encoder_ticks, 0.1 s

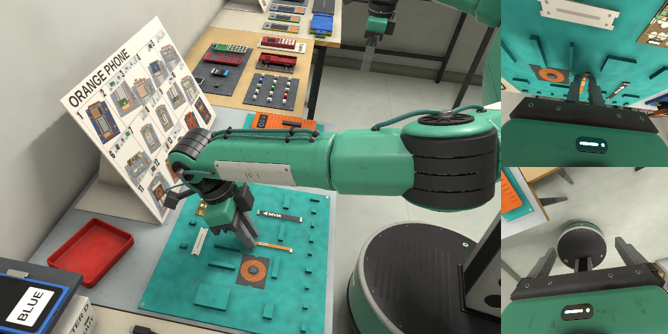R joints 91 36 -79 124 97 -99 88, 439 -104 959, 0 0 -100, 0 -100 0, 110. L joints 101 55 -125 70 115 -97 17, 559 511 821, -49 -8 -87, 15 -99 1, 16. Torso joints 537. Base. Camera 423 982 1406, 23 -73 -64, -94 -34 6
3089,2458,1145,3456,3155,922,3053,110,3202,2673,627,2843,3358,949,2247,16,537,0,0,2048

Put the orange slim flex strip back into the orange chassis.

3089,2458,1145,3455,3155,922,3053,110,3201,2672,628,2841,3359,949,2245,0,537,0,0,2048
